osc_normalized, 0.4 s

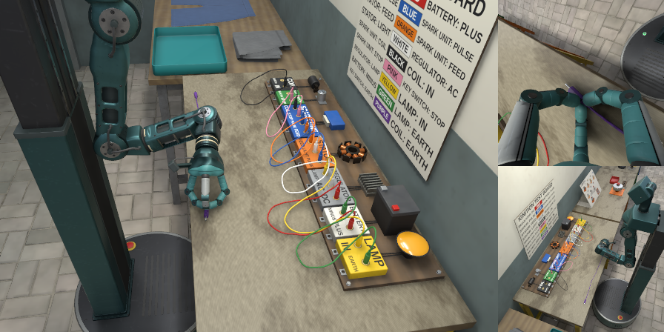R 244 -184 6, -6 -55 -83, 9 83 -56, 6, tips 0 -11 134, 11 6 136, -10 6 136. Base. Camera 233 -894 755, 13 75 -65, 99 -14 3

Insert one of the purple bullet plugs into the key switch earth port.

[0.001, -0.001, 0.144, 0.000, 0.000, 0.000, 1.00, 0.000, 0.000, 0.000, -0.021, -0.008, -0.015, 0.022, -0.006, -0.017, 0.000, 0.000, 0.000]
